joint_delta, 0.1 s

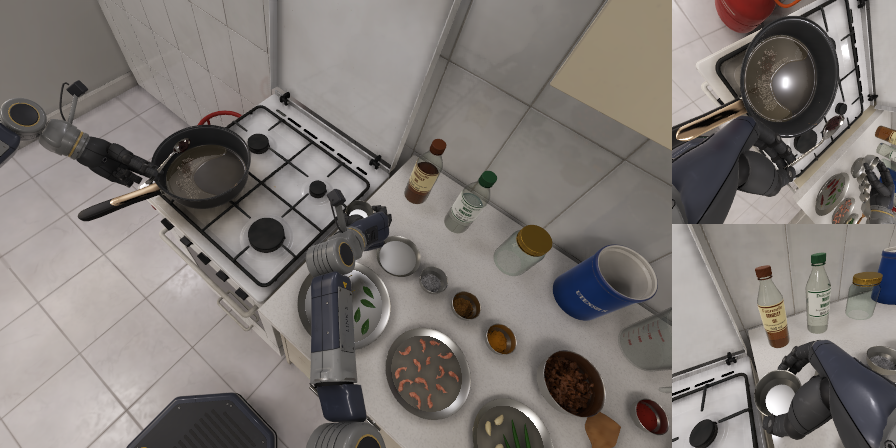R joints 4 60 -62 54 9 -50 110, 733 26 87, 43 56 -71, 79 -61 1, 56, tips 15 8 125, 24 79 125, 6 78 125, -10 42 56, -22 41 51. L joints 90 70 -81 73 114 -77 72, 469 412 142, 32 -94 -15, -34 -26 90, 0, tips 15 -39 124, 23 -53 125, 7 -51 125, -10 -43 56, -22 -42 51. Torso joints 651. Camera 322 -173 815, 42 27 -87, 65 -76 8

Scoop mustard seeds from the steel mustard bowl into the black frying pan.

R485485498461480533522485t501525497i499487498m499487497r500499500l501499500 L498509511434512483463500t500491497i499505498m499505497r500500500l501500500
